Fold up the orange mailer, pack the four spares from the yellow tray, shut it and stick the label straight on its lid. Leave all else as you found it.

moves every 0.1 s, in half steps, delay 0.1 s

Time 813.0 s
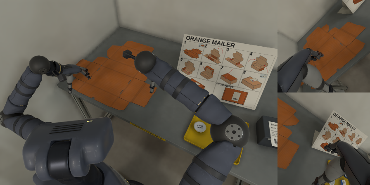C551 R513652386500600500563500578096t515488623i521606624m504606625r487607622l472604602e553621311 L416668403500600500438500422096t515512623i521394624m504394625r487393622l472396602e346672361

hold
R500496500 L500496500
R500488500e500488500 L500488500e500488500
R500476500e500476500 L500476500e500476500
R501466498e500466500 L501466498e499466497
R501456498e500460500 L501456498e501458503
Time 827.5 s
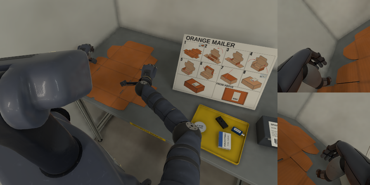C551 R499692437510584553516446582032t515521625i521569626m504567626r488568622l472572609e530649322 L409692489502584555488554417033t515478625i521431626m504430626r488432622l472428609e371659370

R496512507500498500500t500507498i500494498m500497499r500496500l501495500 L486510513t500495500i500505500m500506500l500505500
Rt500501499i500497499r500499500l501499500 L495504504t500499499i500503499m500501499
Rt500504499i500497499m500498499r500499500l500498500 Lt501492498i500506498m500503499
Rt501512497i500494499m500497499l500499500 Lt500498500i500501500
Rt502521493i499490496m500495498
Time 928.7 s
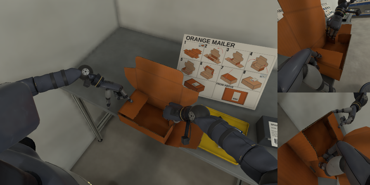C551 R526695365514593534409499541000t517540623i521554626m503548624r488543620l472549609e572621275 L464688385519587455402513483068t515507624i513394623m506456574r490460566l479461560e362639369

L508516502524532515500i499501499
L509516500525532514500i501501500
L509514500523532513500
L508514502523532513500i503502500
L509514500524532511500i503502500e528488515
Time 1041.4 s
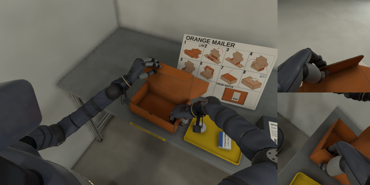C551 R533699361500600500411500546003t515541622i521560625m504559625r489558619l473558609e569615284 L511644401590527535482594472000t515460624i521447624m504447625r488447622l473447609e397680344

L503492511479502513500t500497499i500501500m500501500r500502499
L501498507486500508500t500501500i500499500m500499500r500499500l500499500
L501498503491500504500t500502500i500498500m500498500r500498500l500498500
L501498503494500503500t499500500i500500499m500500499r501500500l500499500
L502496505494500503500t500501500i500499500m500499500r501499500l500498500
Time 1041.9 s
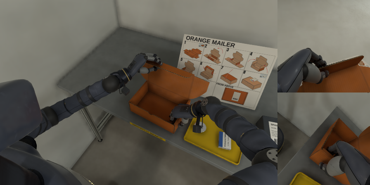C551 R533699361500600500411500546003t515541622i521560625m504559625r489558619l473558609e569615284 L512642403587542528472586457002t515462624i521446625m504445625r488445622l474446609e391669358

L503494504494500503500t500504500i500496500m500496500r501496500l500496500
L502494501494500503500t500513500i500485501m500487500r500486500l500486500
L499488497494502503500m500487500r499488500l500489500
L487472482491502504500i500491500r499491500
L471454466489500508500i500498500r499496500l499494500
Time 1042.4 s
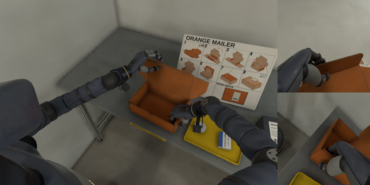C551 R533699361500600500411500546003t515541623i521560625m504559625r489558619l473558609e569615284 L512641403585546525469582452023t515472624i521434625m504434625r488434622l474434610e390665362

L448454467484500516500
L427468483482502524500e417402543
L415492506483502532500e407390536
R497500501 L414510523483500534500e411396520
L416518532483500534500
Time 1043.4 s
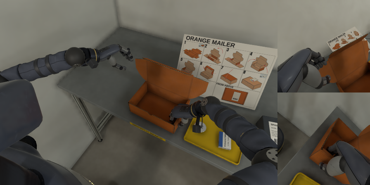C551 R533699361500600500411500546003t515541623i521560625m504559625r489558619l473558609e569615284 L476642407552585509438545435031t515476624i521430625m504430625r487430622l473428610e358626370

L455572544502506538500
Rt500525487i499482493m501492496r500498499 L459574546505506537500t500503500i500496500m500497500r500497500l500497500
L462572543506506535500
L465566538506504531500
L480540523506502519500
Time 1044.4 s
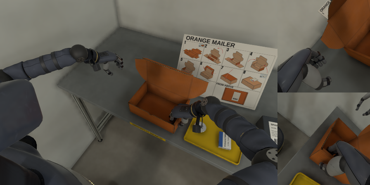C551 R533699361500600500411500546003t515541622i521560625m504559625r489558619l473558609e569615284 L459666422514598511422518440040t515480624i521425625m504426625r487425622l473423610e359625372

R500500500500504500500t500507497i500495498m500498499r500499500
R497498501500506500500t500499500i500501500m500501500r500501500l500501500
R496496503500508500500t500498500i500502500m500502500r500502500l500502500
R498496504500508500500t499500500i500501500m500501500r500501500l500501500
R498498504500508500500t500499500i500502500m500501500r500502500l500502500
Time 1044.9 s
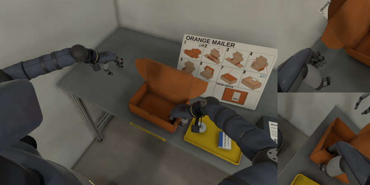C551 R532699361500600500413500550007t516538623i521561625m504561625r488560620l473559609e569614284 L459666422514598511422518440040t515480624i521425625m504426625r487425622l473423610e359625372

R496494503500506500500t500492500i500506500m500506500r500507500l500508500
R497468501500506500500t500488501m500507500r500510501l500509500
R498440499500506500500i500504500m500505500r499507501l499508500
R499416497502508501500t500495501r499502501
R501410494505514503500
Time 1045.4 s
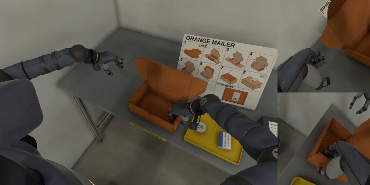C551 R532692362500600500416500555024t515528624i521567625m504568625r488569621l473568609e570609282 L459666422514598511422518440040t515480624i521425625m504426625r487425622l473423610e359625372

R506432494510522508500r500499501
R508464493514528512500
R510486494516530513500
R510494494517530514500t500499500
R507494495518530512500
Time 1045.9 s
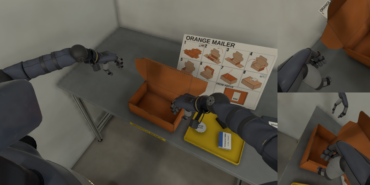C551 R533678361494599510430488570026t515527624i521568625m504568625r488568622l472570609e574601271 L459666422514598511422518440040t515480624i521425625m504426625r487425622l473423610e359625372

R508494493517532511500
R507492495518532512500
R507496495517532514500i500501500m500501500r500501500l500501500
R508496493516532513500
R512498495512532511500t500496500i500504500m500504500r500504500l500505500
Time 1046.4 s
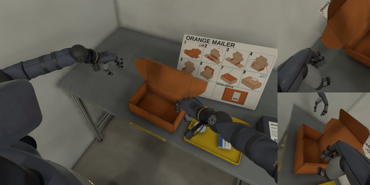C551 R535676360488595529455469584027t515526624i521568625m504568625r488568622l472570609e577599262 L459666422514598511422518440040t515480624i521425625m504426625r487425622l473423610e359625372

R518504496502532508500e487454520
R526510498494532503500t500496500i500504500m500504500r500504500e483452527
R534512500487530499500t500495500i500505500m500505500r500505500l500505500e484464525
R534516500480526498500l500503500e489480519
R534514500480524498500t500493500i500507500m500507500r500507500l501506500e491486516
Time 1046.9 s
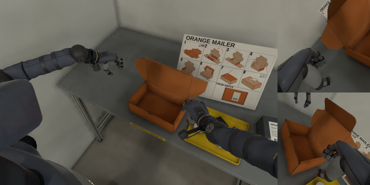C551 R541677359492594533483466593037t515521624i521573625m504573625r488574622l472576609e574589266 L459666422514598511422518440040t515480624i521425625m504426625r487425622l473423610e359625372

R532516499479524500500t500496500i500503500m500503500r500503500l500503500e490488518
R532516499480524498500t500492500i500508500m500508500r500508500l500508500e489488519
R531514501480524498500t500497500i500503500m500503500r500503500l500503500e491492520
R531516501480524498500t500491500i500509500m500509500r500509500l500508500e490492522
R532516499479524500500t500497500i500502500m500502500r500502500l500503500e489494524
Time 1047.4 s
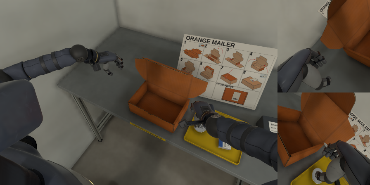C551 R550682359498599516504484599055t515512624i521582625m504582625r488583622l473584609e572586270 L459666422514598511422518440040t515480624i521425625m504426625r487425622l473423610e359625372

R532516499479524500500t500490500i500509500m500509500r500509500l500507499e488496525 L500500500
R531514501480522498500l500505498e488496525
R518510501488514498500
hold
hold
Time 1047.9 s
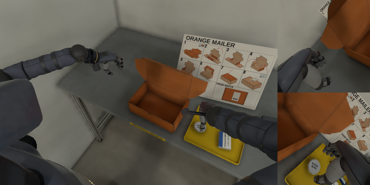C551 R558686358500600500523500597074t515502624i521592626m504592625r487592622l473591608e569585276 L459666422514598511422518440040t515480624i521425625m504426625r487425622l473423610e359625372

hold
hold
R503534499e514542496
R504564500e524582493
R507570499e522584489
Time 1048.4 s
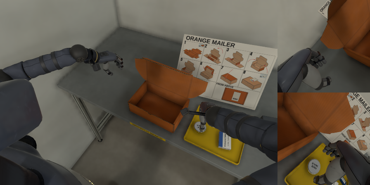C551 R557688358500600500523500597075t515501624i521592625m504592625r487593622l473590609e570588276 L459666422514598511422518440040t515480624i521425625m504426625r487425622l473423610e359625372

R506556501e514568492 Le497492501
R503542499e509550491
R498528499e507536492
R498516499
hold
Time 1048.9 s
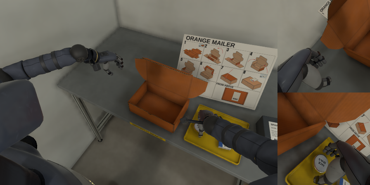C551 R558702358500600500523500597075t515501624i521592625m504592625r487593622l473590609e573604274 L459666422514598511422518440040t515480624i521425625m504426625r487425622l473423610e359624372

hold
R500500500t500504500i500496500m500496500r500497500l499501500
Rt500505500i500498500m500499500r500496500
Rt500503500i500498500m500497500r500498500
Rt500505500i500498500r500499500
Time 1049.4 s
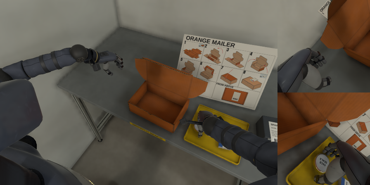C551 R558703358500600500523500597069t515505624i521590625m504590625r488589622l472591609e573605274 L459666422514598511422518440040t515480624i521425625m504426625r487425622l473423610e359624372

Rt500510500i500494500m500496500r500495500l500496501
Rt500504500i500495500m500495500r500496500
Rt500504500i500498500m500498500r500496500l500497500
Rt500497500i500499500m500498500
Rt500502500i500496500m500496500r500496500l500498500
Ri500498500m500499500r500496500l500496500
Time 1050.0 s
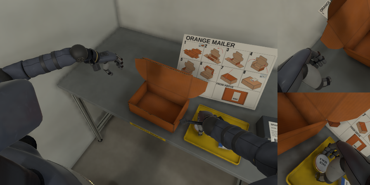C551 R558703358500600500523500597058t515511624i521585625m504585625r488585622l473586609e573605274 L459666422514598511422518440040t515480624i521425625m504426625r487425622l473423610e359624372

Rt500509500i500496500m500498500
Rt500502500i500499500l500498500
Rt500506500i500496500m500497500r500495500l500496500
Rt501510498i500493499m500496499
Rt501513498i500492499m500496499
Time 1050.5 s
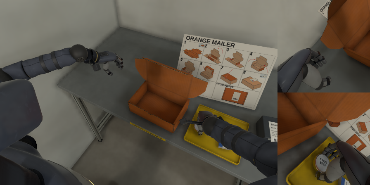C551 R558703358500600500523500597053t515514624i521582626m504583626r488580622l473582609e573605274 L459666422514598511422518440040t515480624i521425625m504426625r487425622l473423610e359624372

Rt501515498i500491499m500496499
Rm500496499
Rt501516498i500489499m500493499r500498500l500498500
Ri499488499l500497500
Rt501516497
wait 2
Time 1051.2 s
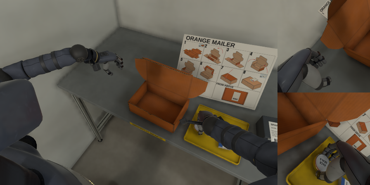C551 R558703358500600500523500597050t515516624i521581625m504581625r488575622l473577609e573605274 L459666422514598511422518440040t515480624i521425625m504426625r487425622l473423610e359624372

R501498498
R500484500e504494489
R500464500e507492479
R500444500e510488469
R500432500e511490467
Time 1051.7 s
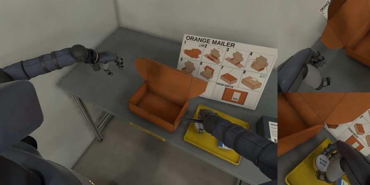C551 R558698358500600500523500597050t515516624i521581625m504581625r488575622l473576609e574605272 L459666422514598511422518440040t515480624i521425625m504426625r487425622l473423610e359624372

R500424500e509480466
R501428498e505474475
R500452500
hold
hold
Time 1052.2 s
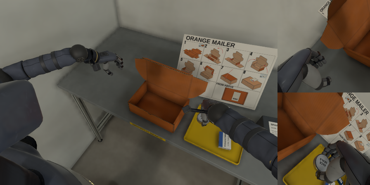C551 R558682358500600500523500597050t515516624i521581625m504581625r488575622l473576609e576600265 L459666422514598511422518440040t515480624i521425625m504426625r487425622l473423610e359624372

hold
R488486498499514502500
R473470499500530500500
R455464512501534498500
R437470527500530500500
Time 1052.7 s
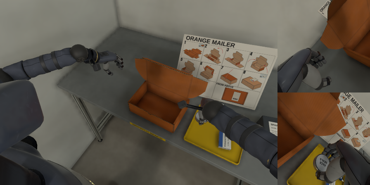C551 R555678358500600500536500593050t515516624i521581625m504581625r488575622l473576609e576599266 L459666422514598511422518440040t515480624i521425625m504426625r487425622l473423610e359624372

R424484543500520500500e469490577
R416496552498510499500e461494588
R414498557498506499500e453496590
R414500557500504500500e448502586
R415500556502504501500e444506581
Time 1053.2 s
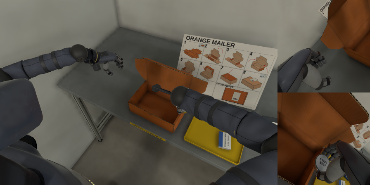C551 R534675371500600499549501587050t515516624i521581625m504581625r488575622l473576609e567597285 L459666422514598511422518440040t515480624i521425625m504426625r487425622l473423610e359624372

R415500556500504500500e439508578
R414500557500506500500e433510575
R416506557e429512571
R429530546500504500500e435528560
R447558535e448544544
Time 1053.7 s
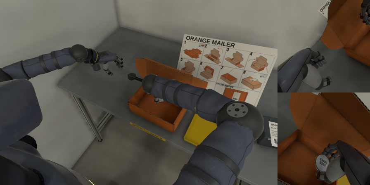C551 R510678387500600499553501585050t515516624i521581625m504581625r488575622l473576609e547601309 L459666422514598511422518440040t515480624i521425625m504426625r487425622l473423610e359624372

R472580519502502501500e466556529
R492588507e477554517
R501580498
R501564498
R501546498
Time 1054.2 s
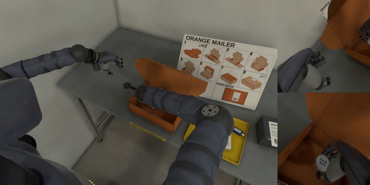C551 R507697390500600499554501584050t515516624i521581625m504581625r488575622l473576609e542612313 L459666422514598511422518440040t515480624i521425625m504426625r487425622l473423610e359624372

R498534499
R500518500
hold
hold
hold
hold
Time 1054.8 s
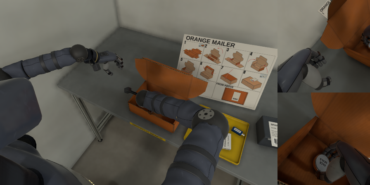C551 R507703390500600500554500584050t515516624i521581625m504581625r488575622l473576609e540618314 L459666422514598511422518440040t515480624i521425625m504426625r487425622l473423610e359624372

hold
Rt500509499i500495500m500497500
Rt500499500i500499500m500499500
Rt500498500i500501500m500501500r500502500l500502500
Rt500497500i500503500m500503500r500503500l500503500
Rt500498500r500504500l500504500
hold
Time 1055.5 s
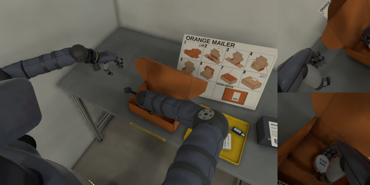C551 R507703390500600500554500584055t515513624i521583626m504583625r488577622l473578609e540618314 L459666422514598511422518440040t515480624i521425625m504426625r487425622l473423610e359624372

Rt500498500i500499500m500499500r500507500l500506500
Ri500499500m500499500
Rt500495500i500503500m500503500r500508500l500505500
hold
hold
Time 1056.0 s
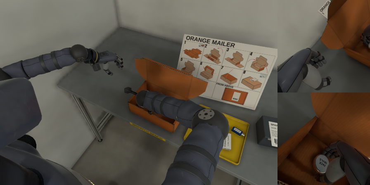C551 R507703390500600500554500584061t515509624i521585626m504585625r488586622l473586609e540618314 L459666422514598511422518440040t515480624i521425625m504426625r487425622l473423610e359624372

Rl500502500
R500484500
R500456500l500502500
R501426498e514452496
R501404498e513436493 Le500504500
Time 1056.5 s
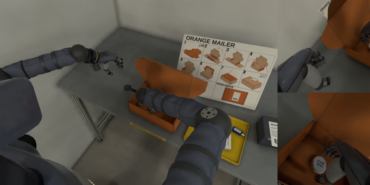C551 R507694390500600500554500584065t515506624i521587626m504587625r488588622l473589609e542613313 L459666422514598511422518440040t515480624i521425625m504426625r487425622l473423610e359624372

R512400491e522434485
R529406480500498500500e538436468
R554434464500496500500
R575466450500496500500
R589492442498496499500
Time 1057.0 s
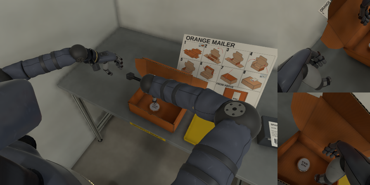C551 R515675384500600500552500585065t515506624i521587626m504587625r488588622l473589609e550600307 L459666422514598511422518440040t515480624i521425625m504426625r487425622l473423610e359624372

R593500439498494499500e568490421
R591502438499494502500e561486417
R588502439499494502500
R590502440
R593504444
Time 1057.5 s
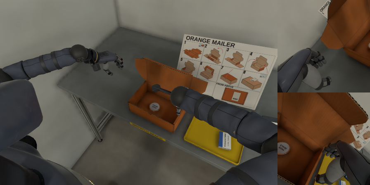C551 R538675368500600500548500588065t515506624i521587626m504587625r488588622l473589609e567597285 L459666422514598511422518440040t515480624i521425625m504426625r487425622l473423610e359624372

R593508455500508500500t500504500i500499500m500499500r500498500l500498500e530504432
R592514473500522500500t501508500i500497500m500498500e518502455
R584518492500532500500t500502500i500499500m500499500r500496500l500498500
R571520503498536499500t500506500i500496500m500497500
R562520511498538499500t499500500m500497500l500498500
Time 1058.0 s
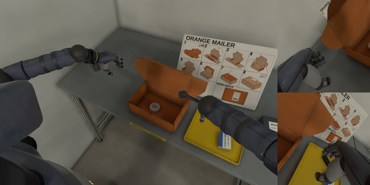C551 R562678360499600500562500579059t515511624i521585626m504586625r488585622l473587609e574599270 L459666422514598511422518440040t515480624i521425625m504426625r487425622l473423610e359624372

R557520513500538500500t500504500i500498500m500499500r500498500
R557520513501538498500t501509499i500496499m500497499r500497500l500497500
R558520511501538498500t500501500i500499500m500499500
R556518515501538498500t500505500i500496500m500497500r500497500l500497500e487512532
R557518513500538500500t500498500i500499500m500500501e485512535
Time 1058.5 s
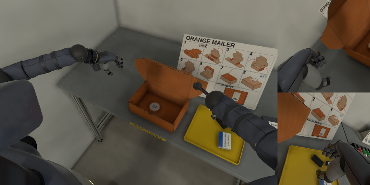C551 R578683363499600500585500552049t515517624i521580625m504582625r488581622l473583609e573604276 L459666422514598511422518440040t515480624i521425625m504426625r487425622l473423610e359624372

R544514511500530500500t500505500i500497500m500499500e487510527
Rt500497500i501500500m500498500
R504500500
Ri500501500m500498500
hold
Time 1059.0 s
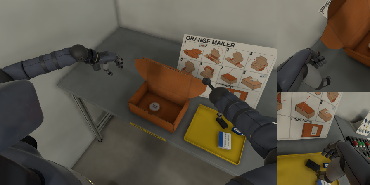C551 R585686365499600500593501537048t515516624i522578625m504580625r488580622l473581609e570606281 L459666422514598511422518440040t515480624i521425625m504426625r487425622l473423610e359624372

R500518500
R503552499498502499500
R501570498
R500564500500502500500
R500548500
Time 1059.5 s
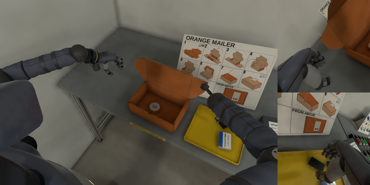C551 R585696365500600499593500537048t515515624i521579625m504579625r488580622l473581609e570611283 L459666422514598511422518440040t515480624i521425625m504426625r487425622l473423610e359624372

R500538500e492516510
R499524497
R501510498
R500502500
hold
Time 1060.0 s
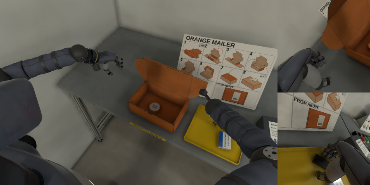C551 R586703364500600500593500536048t515515624i521579625m504579625r488580622l473581609e568615285 L459666422514598511422518440040t515480624i521425625m504426625r487425622l473423610e359624372

Rt500502500i500499500m500499500r500496500l499496500
Rt500507500i500496500m500498500
Rt501514498i500493499m500496499l500497500
Rt501517497i500491499m500495499
Rt500499500i500499500m500499500
Rt499491502m500500501
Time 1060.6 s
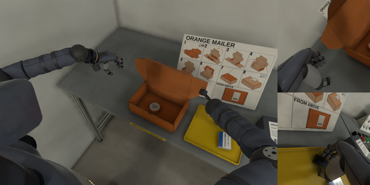C551 R585703365500600500593500536031t516528623i521572624m504575625r488576622l473577609e568615285 L459666422514598511422518440040t515480624i521425625m504426625r487425622l473423610e359624372

Rt499493502i500502501r500495499l500496500
Rt500505500i500497500m500498500
Rt500502500i500497500m500496500l500498500
Rt500504499m500497499r500499500l500499500
Rt500508498i500496499m500496499r500496500l500495500
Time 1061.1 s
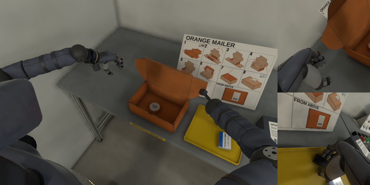C551 R585703365500600500593500536031t515526624i521571625m504573625r488571621l473574609e568615285 L459666422514598511422518440040t515480624i521425625m504426625r487425622l473423610e359624372

Rt500499500i500499500m500498500
Rt500503500i500498500m500499500
Rt501507499i500496500m500498500r500497500l500498500
Rt501515496i500492498m500496499r500500501l500500499
Rm500496499r500498500l500498500
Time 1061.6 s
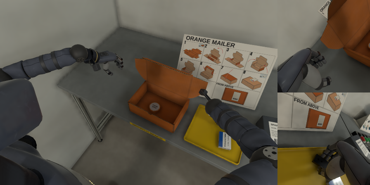C551 R585703365500600500593500536025t515529623i521568625m504570625r488567621l473569609e568615285 L459666422514598511422518440040t515480624i521425625m504426625r487425622l473423610e359624372

Rt501512497i500491498m500496499r500497499l500497500
Rr500496499
hold
Rt500513496i499491498m500496499l500499500
Rl500499500
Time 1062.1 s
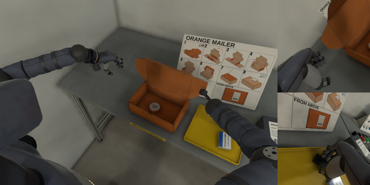C551 R585703365500600500593500536021t516531624i521568625m504567624r488566621l473566609e568615285 L459666422514598511422518440040t515480624i521425625m504426625r487425622l473423610e359624372

hold
hold
hold
R500492500
R500474500
R500454500
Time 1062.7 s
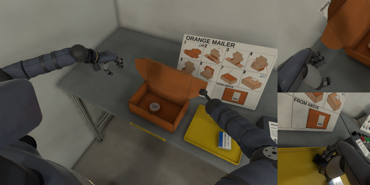C551 R585703365500600499593500536021t516531623i520568625m504567625r487566621l473565609e568615285 L459666422514598511422518440040t515480624i521425625m504426625r487425622l473423610e359624372

R500436500
R501426498e509458484 Le500502500
R500418500e507456488
R498436499e506468485
R498468499e502480492
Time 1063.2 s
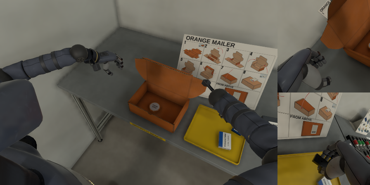C551 R586686365500600500593500536021t516531623i520568625m504567625r487566621l473565609e570606281 L459666422514598511422518440040t515480624i521425625m504426625r487425622l473423610e359624372

Re500496500
hold
hold
R462492490500484500500
R423482483500470500500
